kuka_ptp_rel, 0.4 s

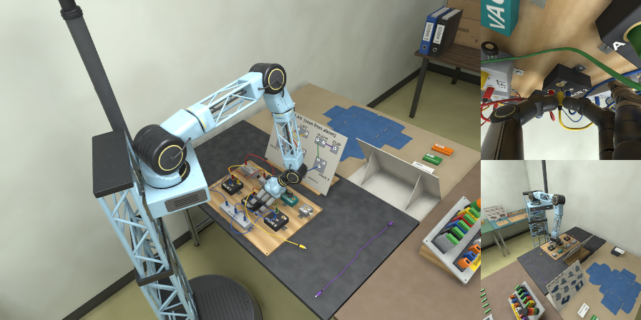R joints -24 80 -15 101 68 56 80, 448 213 80, -52 44 -73, -64 -76 0, 5, tips 0 -16 158, 30 94 177, 0 12 161, -30 94 177. Torso joints 847. Camera 100 -960 1393, 17 74 -66, 94 -32 -11

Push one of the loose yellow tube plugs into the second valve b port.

PTP_REL {A1 0.17, A2 1.03, A3 0.28, A4 -1.09, A5 0.06, A6 -0.20, A7 0.17}
GRIP(0.0)
